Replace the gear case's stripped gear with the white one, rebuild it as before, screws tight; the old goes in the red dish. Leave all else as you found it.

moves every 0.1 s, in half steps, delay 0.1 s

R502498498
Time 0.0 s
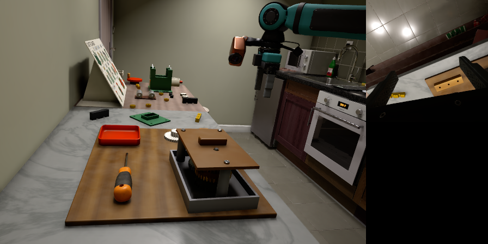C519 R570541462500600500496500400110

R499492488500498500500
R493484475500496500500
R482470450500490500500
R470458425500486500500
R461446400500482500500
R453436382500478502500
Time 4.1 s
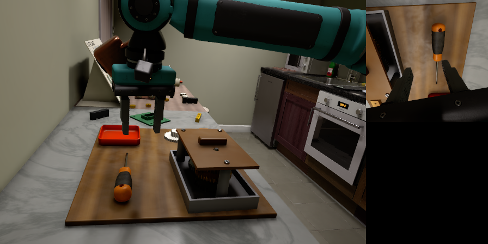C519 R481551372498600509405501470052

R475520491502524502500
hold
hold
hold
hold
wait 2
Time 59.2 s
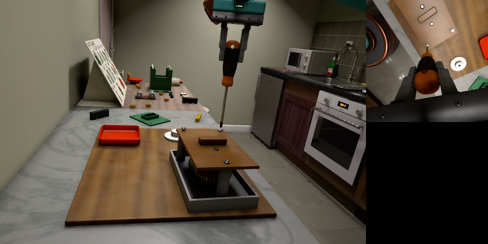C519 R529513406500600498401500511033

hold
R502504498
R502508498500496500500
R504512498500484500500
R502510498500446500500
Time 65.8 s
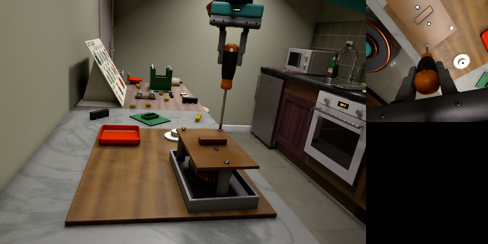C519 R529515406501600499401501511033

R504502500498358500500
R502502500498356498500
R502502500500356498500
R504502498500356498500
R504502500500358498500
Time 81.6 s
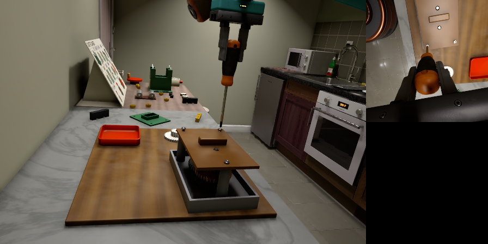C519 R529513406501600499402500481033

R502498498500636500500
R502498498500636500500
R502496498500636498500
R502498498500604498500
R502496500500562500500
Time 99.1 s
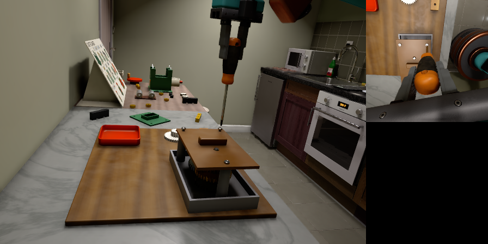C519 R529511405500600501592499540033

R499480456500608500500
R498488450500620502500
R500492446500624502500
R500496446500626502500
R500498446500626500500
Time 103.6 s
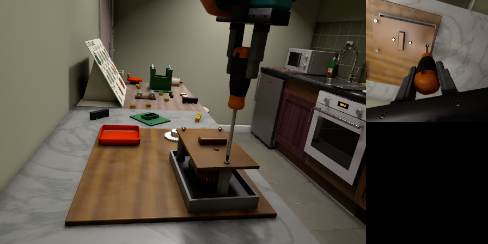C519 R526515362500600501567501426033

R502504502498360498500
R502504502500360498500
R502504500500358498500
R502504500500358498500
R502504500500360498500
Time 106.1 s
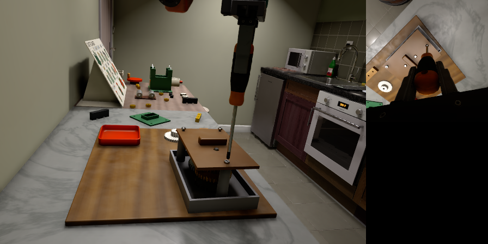C519 R526514362502600499460500408033

R504498500502636500500
R504498500502636500500
R502496502500636500500
R502496502500636500500
R502496502500636500500
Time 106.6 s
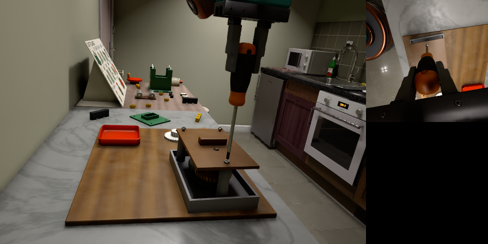C519 R526514362500600499401500484033

R502498500502638500500
R502498500502634500500
R502498500500600500500
R502498500500556500500
hold
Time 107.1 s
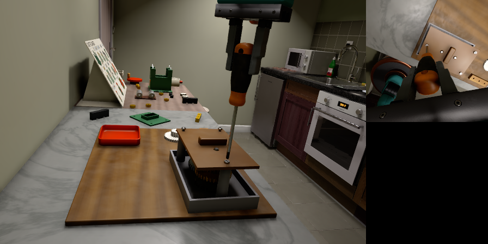C519 R526514362499600500427500568033

hold
R502496500498502500500
hold
hold
hold
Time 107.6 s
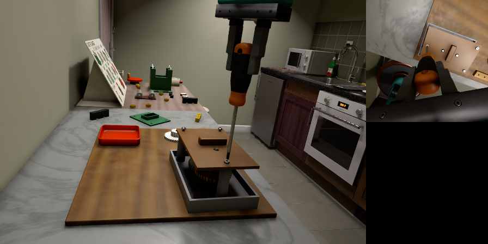C519 R526514362499600499430500572033

R502500502
R502502502
R502506502500494500500
R504508500500482500500
R504506500500444500500
R504504500500404500500
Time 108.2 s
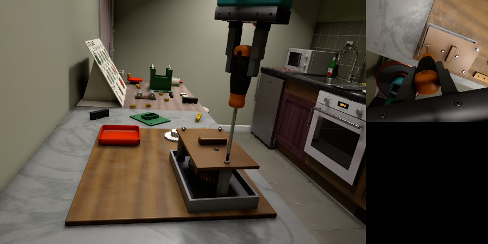C519 R526515362500600499428500569033

R502500500500374500500
R502500500500362498500
R502500500500358500500
R504500502500358500500
R504500502498358500500
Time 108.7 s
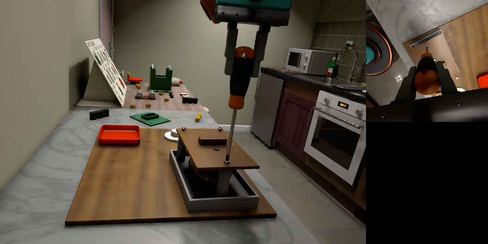C519 R526515362501600499400501492033

R502500502498358500500
R502500502500358498500
R502500500500358500500
R502500500500358500500
R502500502498358500500
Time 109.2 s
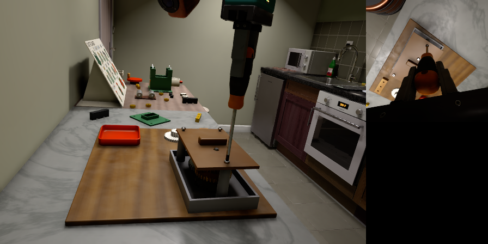C519 R526515362501600500456500410033

R502500502498358498500
R502500502498358498500
R502500500500358500500
R502500500500358500500
R502500500500358498500
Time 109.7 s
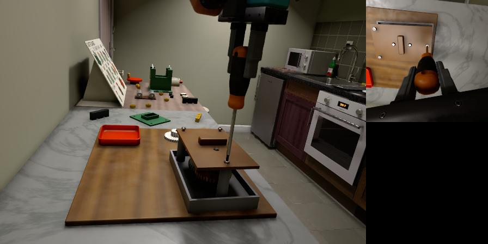C519 R526515362501600501556500417033

R502500502500358498500
R502500502498358498500
R502500502498360498500
R502500502500360498500
R502500500500358498500
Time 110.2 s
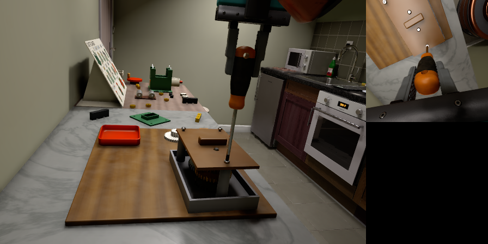C519 R526515362500600501600500506033

R502498500500364500500
R502492500500400500500
R502482500500450500500
R504480500500520500500
R504486500500580500500
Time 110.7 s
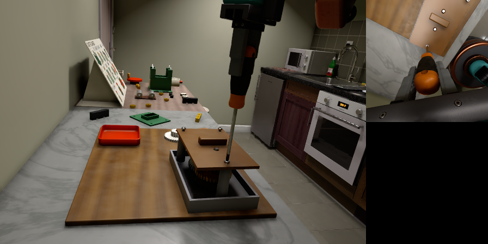C519 R526514362500600500562500578033

R502494500500618500500
R502498500500632500500
R502498502500636500500
R504498502500636500500
R502498502500636500500
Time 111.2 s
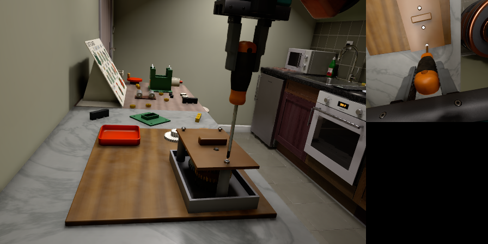C519 R526513362500600501599499515033

R502498500500636500500
R502498500500636500500
R502496500502636502500
R502496500502636502500
R502498500502636502500
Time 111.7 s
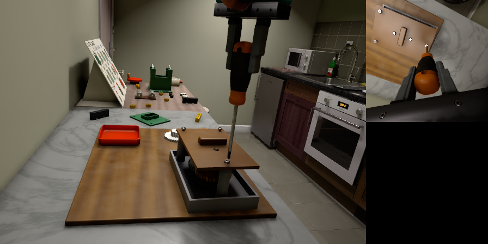C519 R526513362502600500565499424033

R502498500500638502500
R502498502500638500500
R504496502500638500500
R504498500502636500500
R502498500502634500500
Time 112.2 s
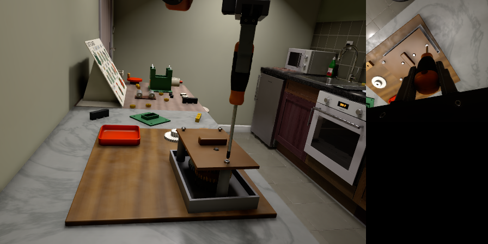C519 R526513362502600499471500404033

R502498500502634500500
R502498500502636500500
R502498502502636500500
R502498500502636500500
R502498500502636500500
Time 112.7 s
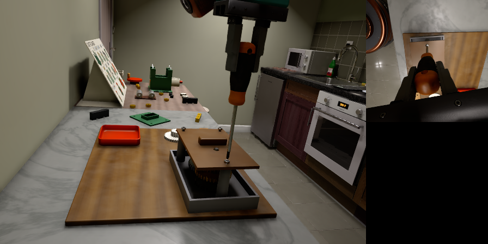C519 R526513362501600499404500473033

R502496500500638500500
R504496500500636500500
R504496502500604500500
R502498502500560500500
hold
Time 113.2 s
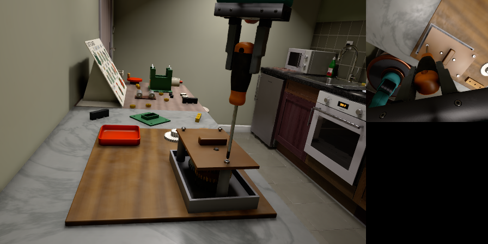C519 R526513362500600499423500564033

R502498500500506500500
hold
hold
R502498500
R502500500
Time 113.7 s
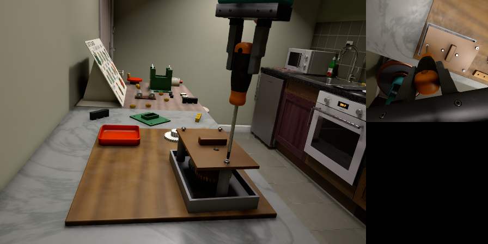C519 R526514362500600500430500572033

R502506500500496500500
R502510502500482500500
R502508502500444500500
R504502502498404500500
R504500500500374500500
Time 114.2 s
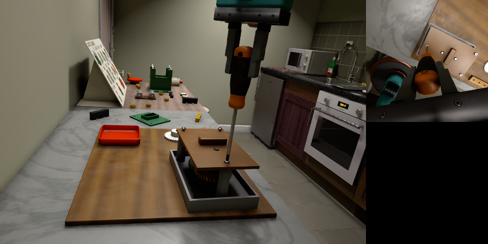C519 R526515362500600499419500558033

R504500500500362500500
R502500500500358500500
R502500502500358498500
R502500502500358498500
R504500502500358498500
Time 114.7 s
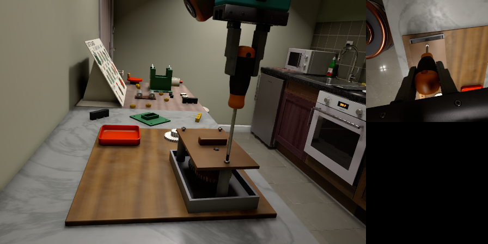C519 R526515362501600499407500462033

R504500502500358500500
R504500502500358500500
R502500502500358498500
R502500502500358498500
R502500502500356498500
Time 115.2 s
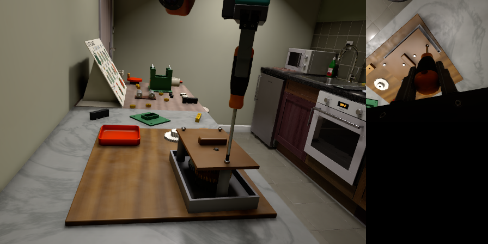C519 R526515362501600500486500401033

R502500502500356498500
R502500502500358498500
R502500502500358498500
R502500502500358498500
R502500502500358498500
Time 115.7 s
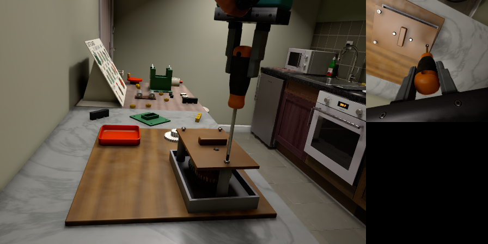C519 R526515362501600501578500438033

R502500500500358498500
R502500500500358498500
R502500500500358498500
R502500502500358498500
R502498502500362498500
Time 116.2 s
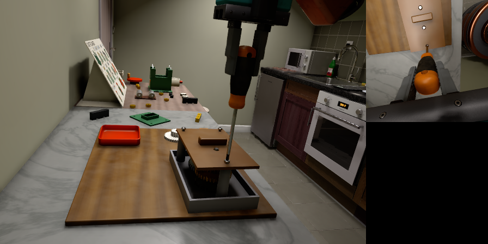C519 R526515362500600501593500536033

R504490502500400498500
R504482500500450500500
R504480500500522500500
R502486500500580500500
R502494500500618500500
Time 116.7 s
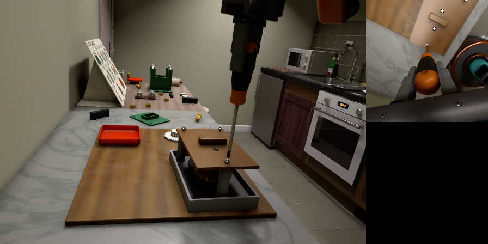C519 R527513362500600501569500572033

R502498500500632500500
R502498502500634500500
R502498502500636500500
R502498502500636500500
R502498500502636502500
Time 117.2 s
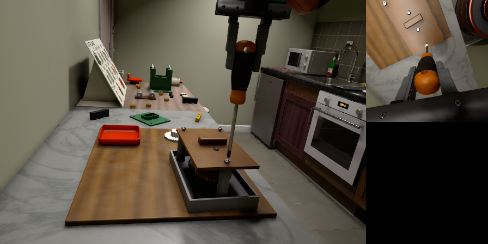C519 R526513362501600501599499484033

R504496500502636502500
R502496500502636502500
R502498502500636502500
R502498502500636502500
R502498500500636500500
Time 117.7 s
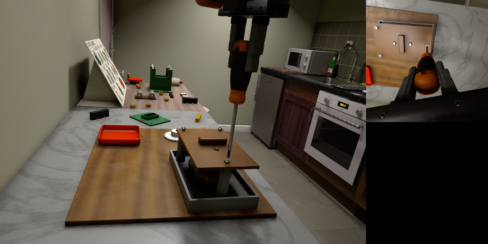C519 R526513362502600501540500408033

R504496500500638500500
R502498500502636500500
R502498500502636500500
R502498500502636500500
R502498500502636502500
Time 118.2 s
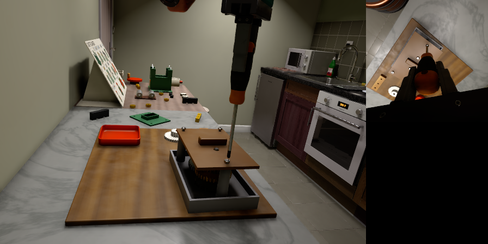C519 R526513362502600499444500417033

R502498502502636500500
R504498500502636500500
R504498500500636500500
R502498500502636500500
R502496502500636500500
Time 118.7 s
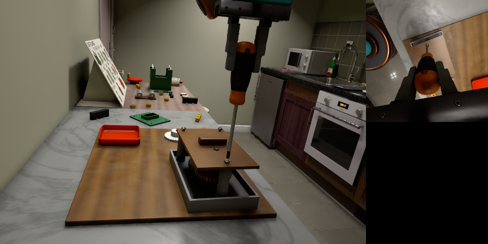C519 R526513362500600499400500502033

R502496502500636500500
R502496500500606500500
R504496500500562500500
R502498500
hold
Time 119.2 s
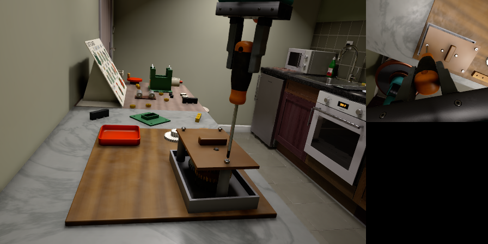C519 R526513362499600499430500571033

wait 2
R502496500500500500500
hold
R502498500
R502502500
R502506500500496500500
R502510502500490500500
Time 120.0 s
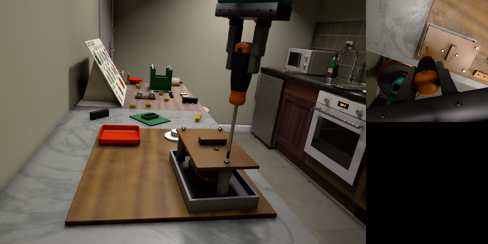C519 R526514362500600499430500572033

R502508502500456500500
R504504502500416500500
R504500500500380500500
R504500500500364500500
R502500500500358500500
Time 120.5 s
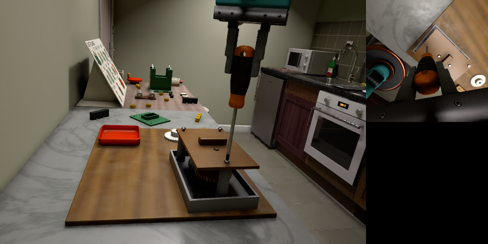C519 R526515362500600499404500529033

R502500500500358500500
R502500500500358500500
R502500502500358500500
R502500502498358500500
R502500502498358500500
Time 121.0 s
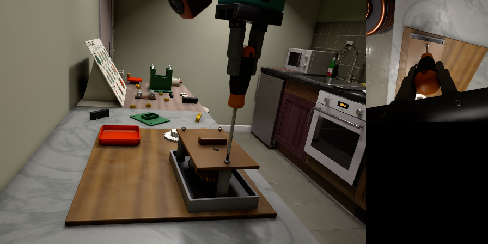C519 R526515362501600500426500432033

R502500500500358500500
R502500500500358500500
R502500500500358500500
R502500502498358498500
R502500502498358498500
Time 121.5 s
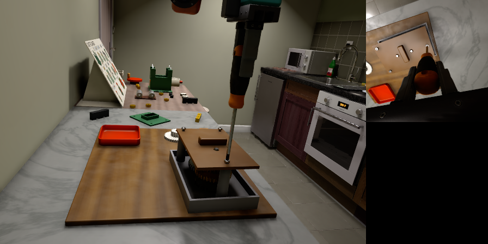C519 R526515362501600501521500402033

R502500502498358498500
R502500502500358500500
R502500500500358500500
R502500500500358498500
R502500500500356498500
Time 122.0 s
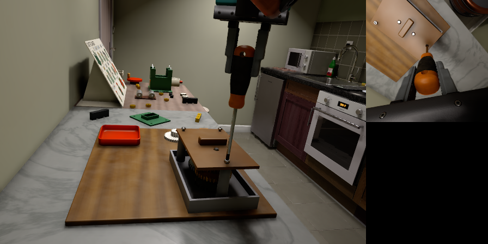C519 R526515362500600501595500469033

R502500502500356498500
R502500502500358498500
R502500502500358498500
R502494500500388498500
R502484500500432500500
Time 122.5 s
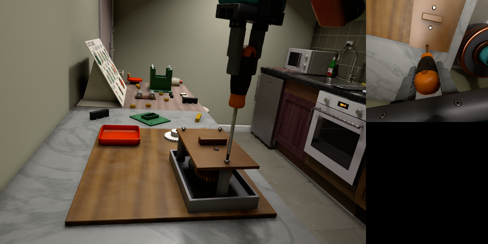C519 R526515362500600501575500566033

R504480500500500500500
R504482500500564500500
R502492502500608500500
R502498502500630500500
R502498502500634500500
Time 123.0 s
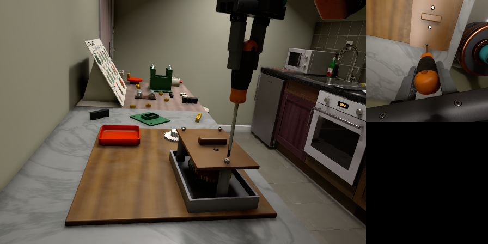C519 R526513362500600501588499548033

R504498500500636500500
R502498500500636500500
R502498500500636502500
R502498502500636502500
R502496502502636502500
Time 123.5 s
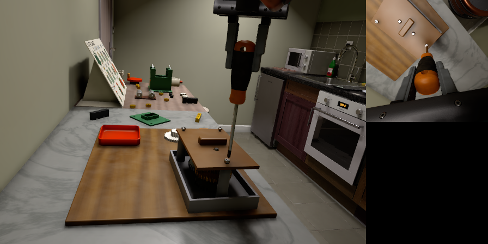C519 R526513362501600501588499452033

R502496500500638500500
R502498500500638500500
R502498500500636502500
R502498500502636502500
R502498500502636500500
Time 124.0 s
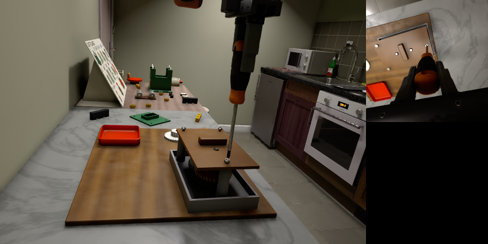C519 R526513362501600499507499400033

R502498500502636500500
R502498502502636500500
R504496502502636500500
R504496500502636500500
R502498500500636500500
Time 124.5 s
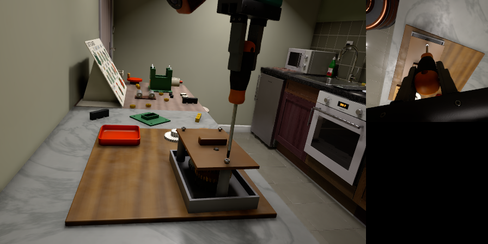C519 R526513362501600499420500441033

R502498500502636500500
R502498500502638500500
R504498500502638500500
R502498500500636500500
R502498502500616500500
